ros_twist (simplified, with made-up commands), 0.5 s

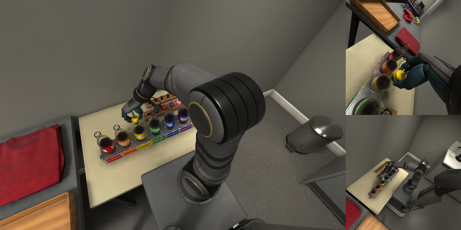R 373 130 216, 0 0 -100, 18 98 0, 25, tips 13 18 105, 18 57 106, 3 55 106. Base. Camera 4 128 733, 51 -24 -83, -43 -90 0

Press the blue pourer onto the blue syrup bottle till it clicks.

twist: {linear: {x: 0.035, y: -0.037, z: 0.042}, angular: {x: 0.00, y: 0.00, z: -0.02}}
gripper: {position: 0.050}
thumb: {thumb_x: 0.000, thumb_y: -0.022, thumb_z: 0.001}
index: {index_x: -0.002, index_y: 0.028, index_z: 0.000}
middle: {middle_x: 0.002, middle_y: 0.033, middle_z: 0.001}
cmd_vel: {linear: {x: 0.000, y: 0.000}, angular: {z: 0.000}}
